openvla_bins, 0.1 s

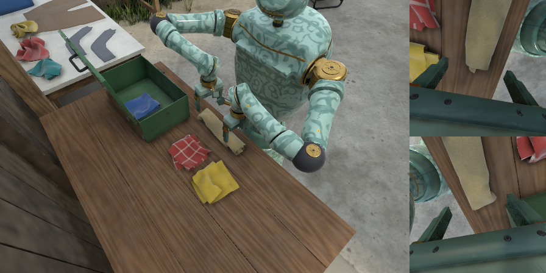R 19 -147 1037, 2 59 81, -86 43 -29, 100. L 130 -15 948, 3 59 81, 80 -50 33, 100. Base. Camera 863, -2 -59 -81

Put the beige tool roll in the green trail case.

128 131 133 128 125 124 231 128 131 132 128 128 128 232 128 128 128
